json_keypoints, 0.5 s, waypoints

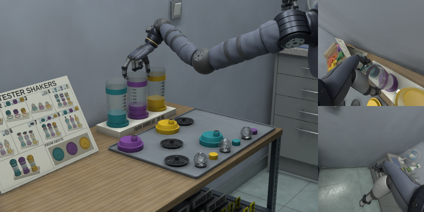R 589 -31 449, 0 0 -100, 100 0 0, 96, tips 15 -12 123, 21 106 124, 4 106 125, -13 107 122, -28 104 102. L 544 655 209, 0 1 -100, 17 -99 -1, 79, tips 15 -1 125, 24 -94 125, 5 -95 125, -10 -40 63, -21 -40 57. Base. Camera -1439 1007 738, 93 -21 -31, -22 -98 0
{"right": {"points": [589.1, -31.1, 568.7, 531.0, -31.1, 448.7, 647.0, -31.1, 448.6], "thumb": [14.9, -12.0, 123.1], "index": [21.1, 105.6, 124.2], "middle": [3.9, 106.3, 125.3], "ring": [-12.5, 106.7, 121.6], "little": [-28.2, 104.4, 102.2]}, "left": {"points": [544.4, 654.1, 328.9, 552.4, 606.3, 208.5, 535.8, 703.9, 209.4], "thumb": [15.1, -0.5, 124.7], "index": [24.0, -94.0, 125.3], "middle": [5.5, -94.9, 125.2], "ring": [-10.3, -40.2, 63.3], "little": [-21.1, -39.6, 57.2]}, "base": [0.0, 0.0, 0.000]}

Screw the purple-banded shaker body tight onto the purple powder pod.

{"right": {"points": [588.6, -30.7, 568.9, 530.6, -30.8, 448.9, 646.6, -30.8, 448.9]}, "left": {"points": [544.2, 654.9, 323.2, 523.2, 618.1, 203.3, 564.8, 691.4, 203.1], "thumb": [16.3, -31.3, 122.6], "index": [22.8, -76.9, 126.3], "middle": [5.5, -78.2, 124.1], "ring": [-10.2, -40.2, 59.3], "little": [-21.0, -39.6, 53.9]}, "base": [0.0, 0.1, 0.000]}
